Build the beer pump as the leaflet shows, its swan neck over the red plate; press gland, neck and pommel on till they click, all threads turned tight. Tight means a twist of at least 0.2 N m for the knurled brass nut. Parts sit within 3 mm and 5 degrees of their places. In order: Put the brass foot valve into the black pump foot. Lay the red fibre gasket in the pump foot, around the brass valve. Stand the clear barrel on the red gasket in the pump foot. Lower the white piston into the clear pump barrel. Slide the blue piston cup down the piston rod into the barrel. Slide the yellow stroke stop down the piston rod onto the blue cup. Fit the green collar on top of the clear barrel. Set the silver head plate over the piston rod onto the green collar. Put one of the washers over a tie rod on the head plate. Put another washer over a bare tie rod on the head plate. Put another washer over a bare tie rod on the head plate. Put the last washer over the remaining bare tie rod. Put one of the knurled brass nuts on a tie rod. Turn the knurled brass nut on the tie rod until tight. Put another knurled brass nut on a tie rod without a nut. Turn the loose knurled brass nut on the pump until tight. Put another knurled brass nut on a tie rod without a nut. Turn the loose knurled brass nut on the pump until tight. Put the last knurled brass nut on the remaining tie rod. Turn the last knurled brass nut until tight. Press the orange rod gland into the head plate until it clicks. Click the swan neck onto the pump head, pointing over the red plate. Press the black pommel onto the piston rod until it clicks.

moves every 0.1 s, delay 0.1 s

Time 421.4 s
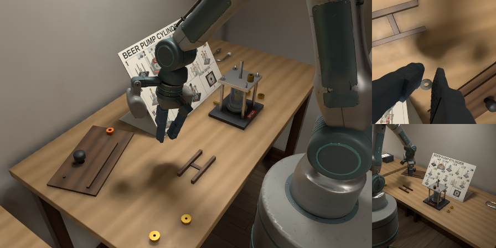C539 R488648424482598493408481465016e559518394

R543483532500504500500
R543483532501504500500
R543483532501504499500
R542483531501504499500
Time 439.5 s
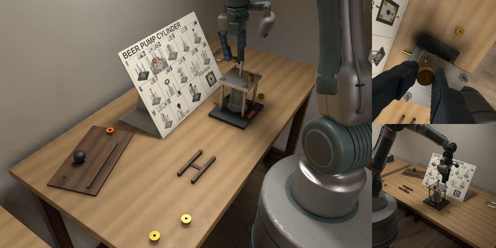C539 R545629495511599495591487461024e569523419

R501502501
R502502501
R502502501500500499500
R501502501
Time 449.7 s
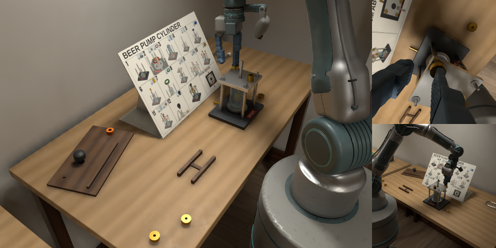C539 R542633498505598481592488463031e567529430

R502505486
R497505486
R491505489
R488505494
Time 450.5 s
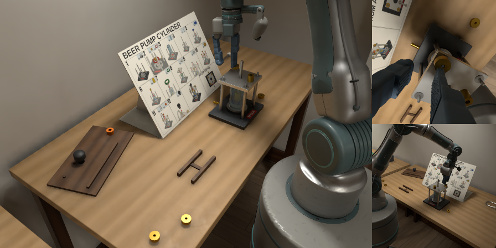C539 R539633497506598480592487463031e566529430

R509505505
R512505500
R512505494
R510505489
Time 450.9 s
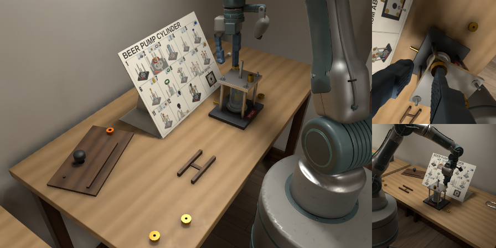C539 R542633498505598481592488463031e567529429

R504505487
R498505487
R496505490
hold
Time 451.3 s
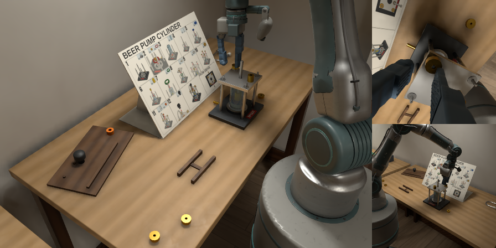C539 R542633495506598481592488463031e568527427

hold
hold
R499500496
R500496496499500500500
R505496501505500498500
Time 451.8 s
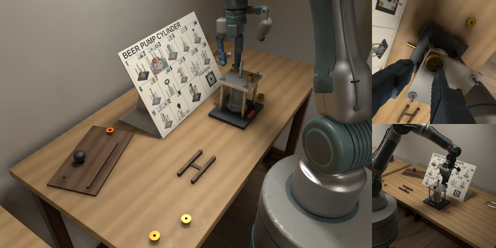C539 R542633494506598480592487463031e567527427

R511496508511500496500
R511497508511500496500
R508499505508500497500
R504503502504500498500
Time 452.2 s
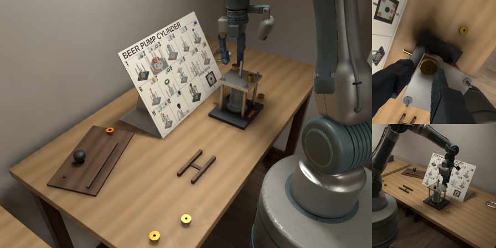C539 R545632497510599492591487462031e569525422

R502506500502500499500
R500509499
R500509498500500500485
R499506499
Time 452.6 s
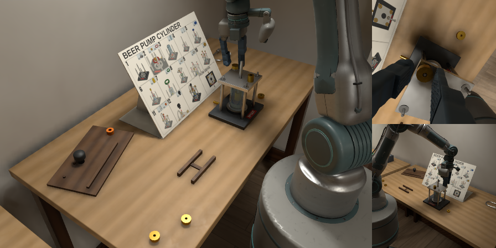C539 R546635498512599495591487461031e568525423

R499502500
hold
hold
hold
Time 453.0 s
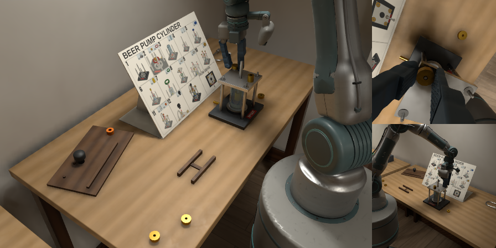C539 R546637498512599494591487461024e568526424

hold
R500500499501500500490
hold
hold
R499500498500507500500
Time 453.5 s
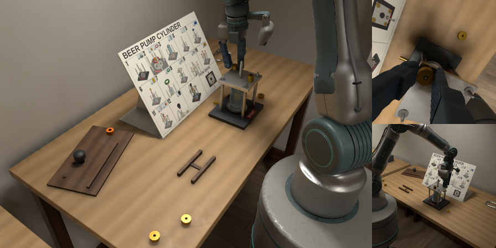C539 R546637498512599495591487461024e568525424

R499500497500515500500
R499500496500520500500
R498500496500519500500
R499500497500515500500
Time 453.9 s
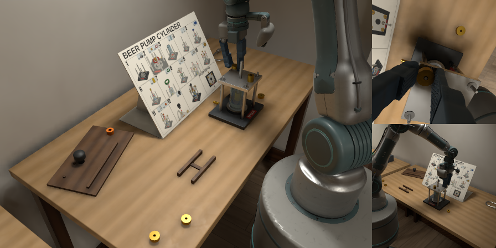C539 R546637497510599493581488443023e568526424

R500500497500510500500
R500500497499507500500
R500500497499506499500
R500500497500507499500
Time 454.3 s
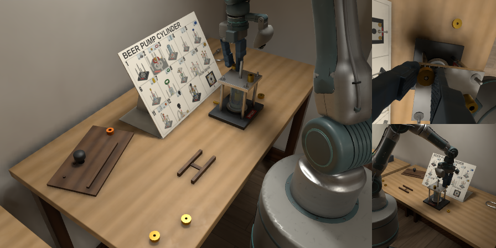C539 R545637497509599491573488433023e568526425

R500500497500508500500
R500499499500498500500
hold
hold
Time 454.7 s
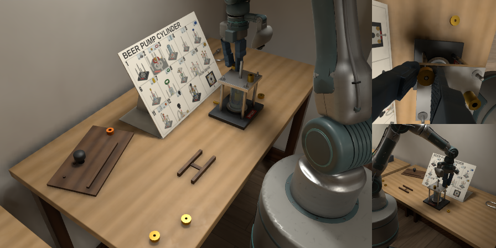C539 R545637497509599492572488431022e568526425

hold
hold
R500499498499507500500
R500499497499513500500
R500499497499511500500
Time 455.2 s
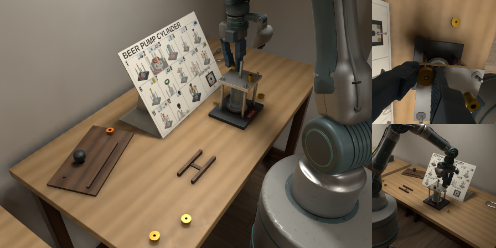C539 R545637497508599491568487428022e568526425

hold
hold
R501499498500501499510
R501499498500501499509
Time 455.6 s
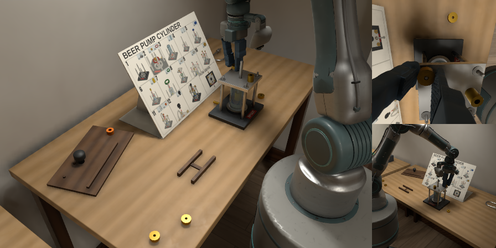C539 R545637497508599490564487424022e568526425

hold
hold
hold
hold
R501487499
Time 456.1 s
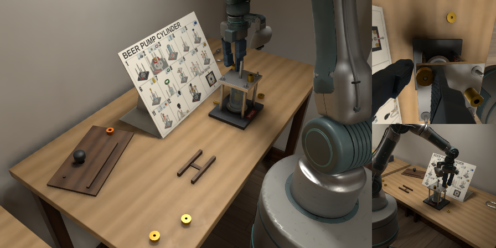C539 R545637496508599489563487423032e568526425

R505476500500499500500
R516474503501496501500
R527481506500493501500
R534493509500492500500
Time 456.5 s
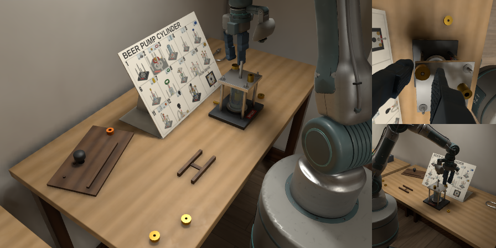C539 R549629498508599490566488426032e572524422

R534506510500491499500
R529524507500492499500
R524538505500494500500
R521547504501495500500
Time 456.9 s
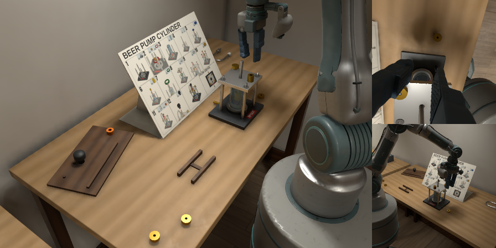C539 R562635502509599491574487434032e575526427

R520550504501495500500
R519550504501495499500
R518548504500495499500
R515539503501496500500
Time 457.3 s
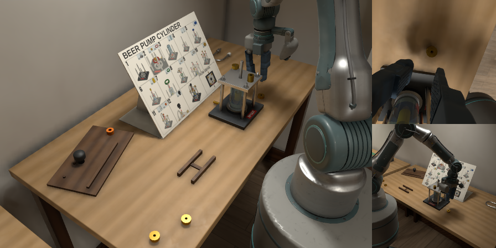C539 R571656504510599491579487440032e576533438

R511528501501497500500
R506513500
hold
hold
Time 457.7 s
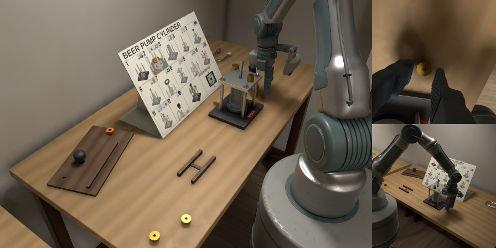C539 R575666505510599492581487442032e577536443

hold
R500505499500497500500
R500512500500495500500
R500515499500496500500
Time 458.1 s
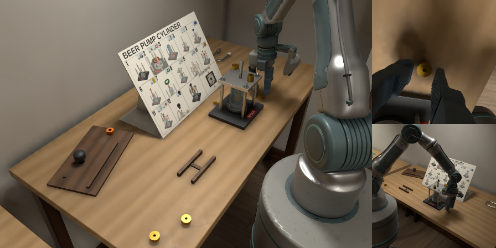C539 R575668505510599492582487444032e576537444

R500513499
R501507498
hold
R500498499
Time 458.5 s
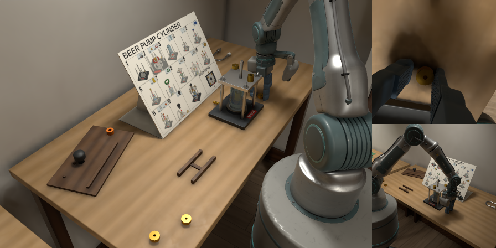C539 R575673505511599492583487446032e576539446

R500498499500500500488
hold
R500499499
hold
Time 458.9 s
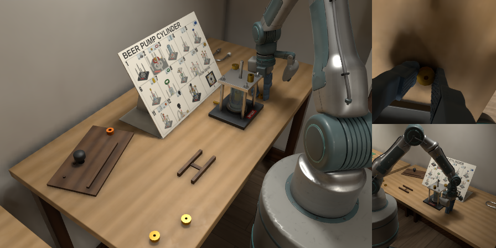C539 R575673506511599492583487446023e576539446

hold
R500499499501500500495
hold
hold
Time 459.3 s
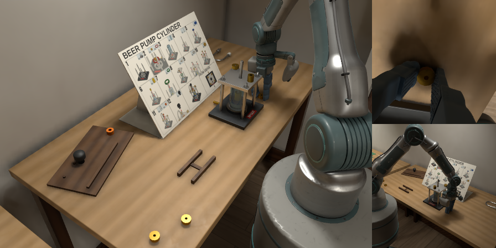C539 R575673506511599493583487446023e576539446

R499487497500499500500
R497474495
R494459492500498500500
R492452490
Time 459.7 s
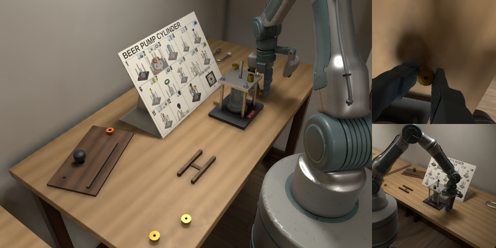C539 R573664504511599494584487448023e576534440

R490447489499498500500
R490446489499497500500
R489446488500497500500
R489447487500497500500
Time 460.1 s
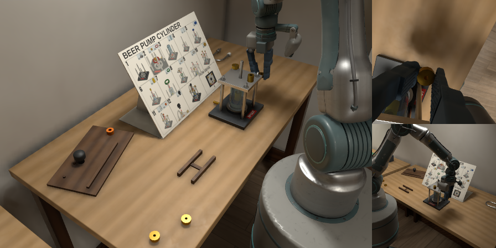C539 R569642500511599494586487451023e576525426

R486449484500496500500
R482452480499495501500
R478458476499494501500
R474466472500494500500
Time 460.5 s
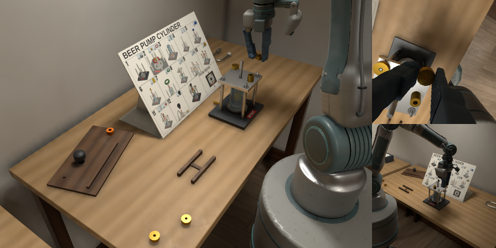C539 R562622492511599495590488457023e576519411

R469479467500493500500
R466491462499491500500
R464500460499490501500
R463503460500490501500
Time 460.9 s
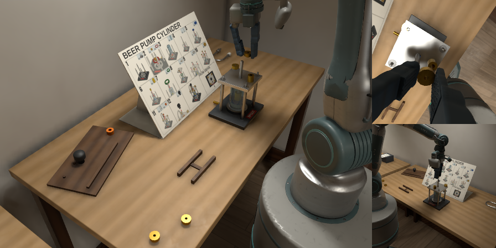C539 R548617477512599496594487468023e576516400

R462505459500490501500
R462506459499490500500
R463507460499490501500
R463508460499491501500
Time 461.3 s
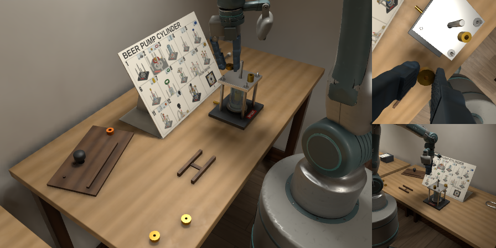C539 R532620461513599498598487483023e575515393

R463507459499491501500
R462507460499490501500
R462508460499490501500
R463508460499490500500
